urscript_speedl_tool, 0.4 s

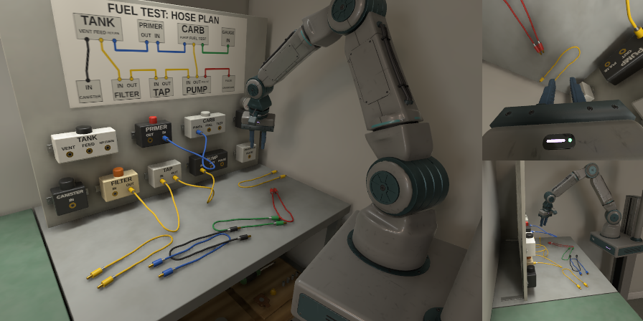R 74 328 985, 4 96 26, -98 0 18, 28. Camera 509, 2 37 93, 100 -4 0

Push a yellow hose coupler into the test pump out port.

speedl(in_tool([-0.148, -0.034, 0.209, 0.24, -0.14, 0.75]), a=5)
rq_move(189)
